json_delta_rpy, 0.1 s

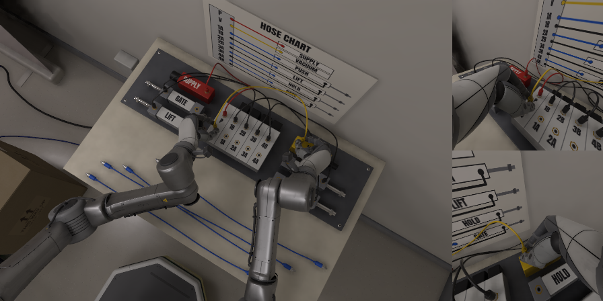R 874 -166 99, 43 50 -75, 76 -65 1, 2, tips 16 37 135, 17 61 136, 7 49 68, -11 47 60. L 777 88 93, 54 -38 -75, -58 -82 0, 1, tips 16 -38 134, 17 -62 135, 7 -49 68, -11 -46 61. Base. Camera 529 -104 1087, 20 12 -97, 51 -86 0

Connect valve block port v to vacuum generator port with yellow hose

{"right": {"position": {"x": -0.3, "y": 0.5, "z": -1.3}, "rotation": {"roll": 0.1, "pitch": -0.2, "yaw": 0.0}, "grip": 0.01, "thumb": {"thumb_x": 0.9, "thumb_y": 4.5, "thumb_z": -2.2}, "index": {"index_x": 1.5, "index_y": -4.6, "index_z": -2.4}}, "left": {"position": {"x": -0.1, "y": -0.1, "z": -1.2}, "grip": 0.00, "thumb": {"thumb_x": 0.5, "thumb_y": -3.5, "thumb_z": -1.5}, "index": {"index_x": 1.0, "index_y": 3.6, "index_z": -1.2}}}
